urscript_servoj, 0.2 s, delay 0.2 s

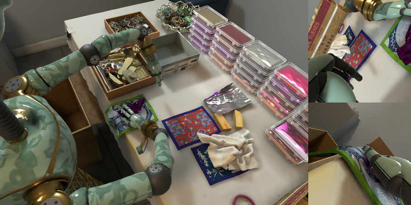R joints 87 13 57 75 1 -31 -108, 382 80 720, 0 38 -92, -16 91 38, 24, tips 47 87 62, 22 118 85, 3 128 86. L joints 103 11 6 18 31 -82 -107, 534 167 841, 21 0 -98, 0 100 0, 32, tips 12 -9 104, 13 -70 106, 5 -37 62. Torso joints 546. Camera 192 -335 1476, 34 50 -79, 87 -50 6
servoj([1.5253, 0.2302, 0.9997, 1.3045, 0.0172, -0.5365, -1.8862]) # right
rq_move(180) # right
set_thumb([0.047, 0.087, 0.062]) # right
set_index([0.022, 0.118, 0.085]) # right
set_middle([0.003, 0.128, 0.086]) # right
servoj([1.8046, 0.1929, 0.1020, 0.3128, 0.5356, -1.4312, -1.8693]) # left
rq_move(155) # left
set_thumb([0.012, -0.009, 0.104]) # left
set_index([0.013, -0.070, 0.106]) # left
set_middle([0.005, -0.037, 0.062]) # left
set_torso([0.546])

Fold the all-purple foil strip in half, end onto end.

servoj([1.4829, 0.2136, 1.0045, 1.2583, 0.0117, -0.5440, -1.9084]) # right
set_thumb([0.046, 0.088, 0.062]) # right
set_index([0.023, 0.119, 0.082]) # right
servoj([1.7974, 0.1928, 0.1027, 0.2998, 0.5363, -1.4373, -1.8667]) # left
rq_move(154) # left
set_thumb([0.013, -0.009, 0.105]) # left
